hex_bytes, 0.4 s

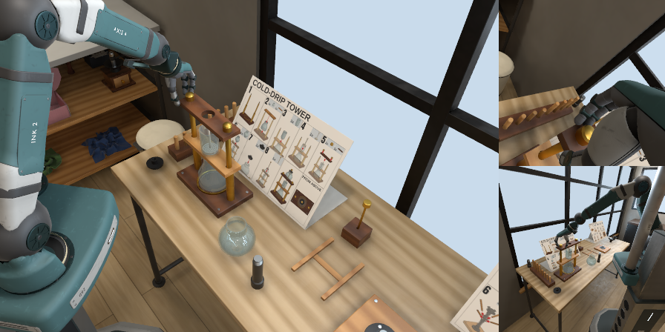R -190 680 980, 0 100 0, 39 0 92, 42, tips 15 20 124, 21 74 125, 5 80 126. Base. Camera 993, 0 70 72, 100 0 0

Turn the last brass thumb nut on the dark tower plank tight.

6B287C7FE7FF80C89D9D48008008008047F08037F97E67FA800800800
